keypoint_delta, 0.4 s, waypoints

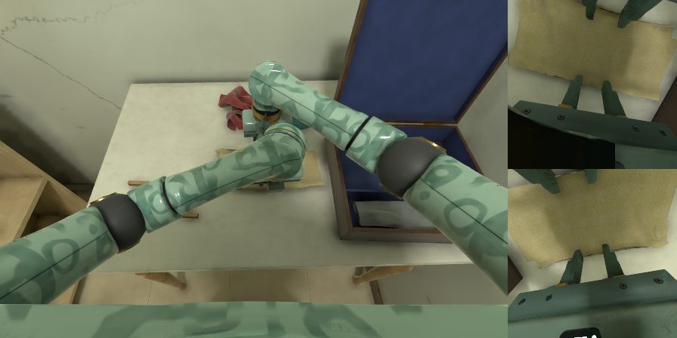R 31 526 397, 0 100 -1, -100 0 -8, 34. L 40 528 295, -2 96 27, 100 0 8, 34. Base. Head 0 58. Camera 566, 0 85 53, 100 0 0

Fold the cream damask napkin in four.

R500525503499500500499500500 L500522502 B500500500
